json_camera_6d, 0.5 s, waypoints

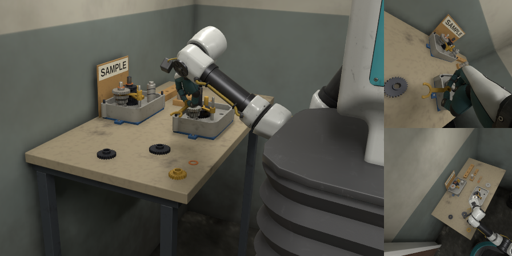R -8 -63 1141, 10 85 52, -48 -41 77, 4, tips 18 33 106, 18 59 108, 6 44 63, -10 42 56, -22 42 51. Base. Camera 1261, 4 -93 -36
{"arm": {"position": [-0.008, -0.063, 1.141], "rotation": [-0.869, 0.327, -0.371, -0.484, -0.414, 0.771], "gripper": 0.004, "thumb": [0.018, 0.033, 0.106], "index": [0.018, 0.059, 0.108], "middle": [0.006, 0.044, 0.063], "ring": [-0.010, 0.042, 0.056], "little": [-0.022, 0.042, 0.051]}, "base": [0.000, 0.000, 0.000]}

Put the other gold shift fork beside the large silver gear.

{"arm": {"position": [0.043, -0.107, 1.185], "rotation": [-0.978, 0.118, 0.173, 0.088, -0.515, 0.852], "gripper": 0.000, "thumb": [0.019, 0.051, 0.096], "index": [0.022, 0.042, 0.096], "middle": [0.006, 0.045, 0.063], "ring": [-0.010, 0.042, 0.056], "little": [-0.022, 0.041, 0.051]}, "base": [0.000, 0.000, 0.000]}
